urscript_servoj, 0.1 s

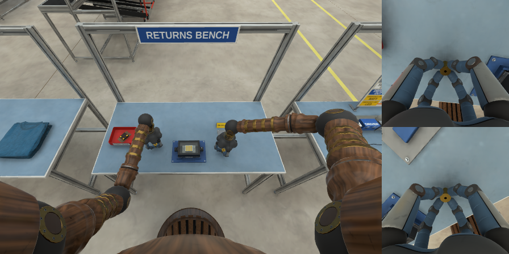R joints 43 70 -130 90 64 -53 -121, 583 -230 41, 0 0 -100, -100 -8 0, 21, tips 0 -20 178, 21 0 178, 0 20 178, -20 0 178. L joints 35 15 -43 83 10 -93 153, 631 250 42, 0 0 -100, 82 -57 0, 21, tips 0 20 177, 20 1 178, 0 -20 178, -20 0 178. Torso joints 651. Base. Camera 110 -1 1024, 56 0 -83, -1 -100 0
servoj([0.7444, 1.2249, -2.2763, 1.5751, 1.1188, -0.9172, -2.1045]) # right
rq_move(228) # right
set_thumb([0.000, -0.020, 0.178]) # right
set_index([0.021, 0.000, 0.178]) # right
set_middle([0.000, 0.020, 0.178]) # right
set_ring([-0.020, 0.000, 0.178]) # right
servoj([0.6135, 0.2565, -0.7575, 1.4407, 0.1742, -1.6202, 2.6729]) # left
rq_move(228) # left
set_thumb([0.000, 0.020, 0.177]) # left
set_index([0.020, 0.001, 0.178]) # left
set_middle([0.000, -0.020, 0.178]) # left
set_ring([-0.020, 0.000, 0.178]) # left
set_torso([0.651])
set_base([0.000, 0.000, 0.0000])

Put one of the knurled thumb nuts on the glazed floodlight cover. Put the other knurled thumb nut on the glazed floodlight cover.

servoj([0.7539, 1.2613, -2.2654, 1.6319, 1.1289, -0.9402, -2.1088]) # right
rq_move(246) # right
set_thumb([0.000, -0.014, 0.175]) # right
set_index([0.011, 0.001, 0.173]) # right
set_middle([-0.001, 0.011, 0.173]) # right
set_ring([-0.009, -0.001, 0.172]) # right
servoj([0.6152, 0.2534, -0.7524, 1.4955, 0.1716, -1.6735, 2.6583]) # left
rq_move(247) # left
set_thumb([0.000, 0.015, 0.175]) # left
set_index([0.010, 0.000, 0.173]) # left
set_middle([0.000, -0.012, 0.174]) # left
set_ring([-0.010, 0.000, 0.174]) # left
set_base([0.000, 0.000, 0.0002])
